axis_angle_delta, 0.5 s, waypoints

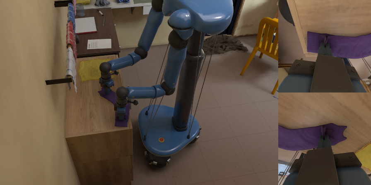R 493 42 822, 1 0 -100, 68 -74 1, 4. L 428 291 823, 6 0 -100, -22 -98 -1, 4. Base. Camera 518 1367 2124, -13 -70 -71, -98 18 1

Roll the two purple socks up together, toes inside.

right position: 0.0 0.0 -0.5; gripper: 1.4
left position: 0.0 0.0 -0.5; gripper: 1.4
base: 0.0 0.0 0.0
